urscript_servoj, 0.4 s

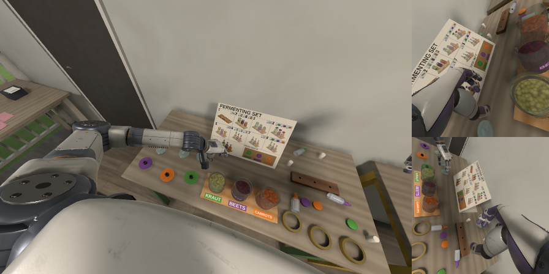R joints 62 94 -54 100 119 -71 -46, 440 -460 427, 0 0 -100, 64 77 0, 44, tips 15 17 124, 24 76 125, 6 77 125, -10 40 66, -21 39 60. L joints 50 49 -84 114 35 -42 28, 462 95 151, 7 -2 -100, -66 75 -6, 50, tips 15 -19 125, 24 -97 126, 6 -71 126, -10 -41 66, -22 -39 59. Torso joints 914. Base. Head 20 52. Camera 120 26 768, 57 21 -79, 35 -94 0
servoj([1.0885, 1.6451, -0.9510, 1.7430, 2.0831, -1.2366, -0.8096]) # right
rq_move(137) # right
set_thumb([0.015, 0.017, 0.124]) # right
set_index([0.024, 0.076, 0.125]) # right
set_middle([0.006, 0.077, 0.125]) # right
set_ring([-0.010, 0.040, 0.066]) # right
set_little([-0.021, 0.039, 0.060]) # right
servoj([0.8670, 0.8520, -1.4592, 1.9918, 0.6128, -0.7387, 0.4926]) # left
rq_move(122) # left
set_thumb([0.015, -0.019, 0.125]) # left
set_index([0.024, -0.097, 0.126]) # left
set_middle([0.006, -0.071, 0.126]) # left
set_ring([-0.010, -0.041, 0.066]) # left
set_little([-0.022, -0.039, 0.059]) # left
set_torso([0.914])
set_base([0.000, 0.000, 0.0000])
set_head([0.3534, 0.9128])

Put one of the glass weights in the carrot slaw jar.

servoj([1.0885, 1.6437, -0.9505, 1.7414, 2.0819, -1.2381, -0.8094]) # right
set_index([0.024, 0.077, 0.125]) # right
set_ring([-0.010, 0.040, 0.067]) # right
servoj([0.8360, 0.9509, -1.4670, 1.7911, 0.6904, -0.4857, 0.3749]) # left
rq_move(152) # left
set_thumb([0.015, -0.024, 0.125]) # left
set_index([0.024, -0.083, 0.126]) # left
set_middle([0.006, -0.070, 0.126]) # left
set_little([-0.021, -0.039, 0.059]) # left
set_base([0.000, 0.000, 0.0001])
